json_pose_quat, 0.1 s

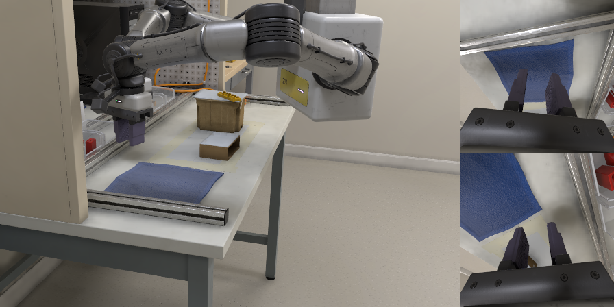R 547 15 146, 0 0 -100, 65 -76 0, 30. L 574 250 164, 0 0 -100, 65 -76 -1, 30. Base. Camera 650 1328 521, -26 -90 -34, -96 26 3
{"right": {"position": [0.547, 0.015, 0.146], "rotation": [0.001, 0.939, 0.344, 0.001], "gripper": 0.030}, "left": {"position": [0.574, 0.250, 0.164], "rotation": [0.002, -0.939, -0.345, 0.002], "gripper": 0.030}, "base": [0.000, 0.000, 0.000]}

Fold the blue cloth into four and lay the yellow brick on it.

{"right": {"position": [0.540, 0.013, 0.104], "rotation": [0.001, 0.913, 0.409, 0.001]}, "left": {"position": [0.614, 0.211, 0.126], "rotation": [-0.002, -0.912, -0.410, 0.000]}}
